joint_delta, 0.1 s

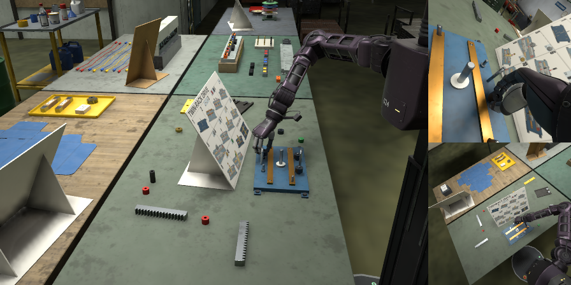R joints 83 72 -121 115 41 -26 42, 428 -242 46, 1 0 -100, 86 50 0, 21, tips 13 23 105, 20 56 106, 6 55 105, -8 35 50, -18 34 46. Torso joints 767. Base. Camera 743 985 739, -10 -88 -46, -99 12 -2

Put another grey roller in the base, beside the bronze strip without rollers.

R480492510493472497520502t500498500i500502500m499502500r500501499l499500500 B500500500
